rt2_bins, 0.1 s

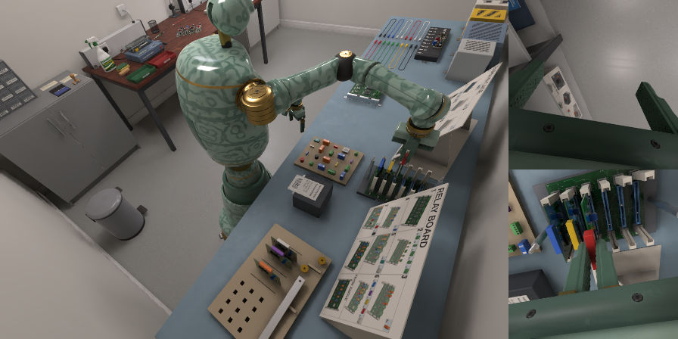R 433 -533 1005, 0 -1 -100, 52 -85 0, 9. L 398 105 706, 0 0 -100, 0 100 0, 110. Base. Camera -166 -869 1697, 16 62 -77, 89 -42 -15

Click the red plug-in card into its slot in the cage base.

0 127 128 122 128 128 128 255 128 128 128 128 128 128 0 128 128 128
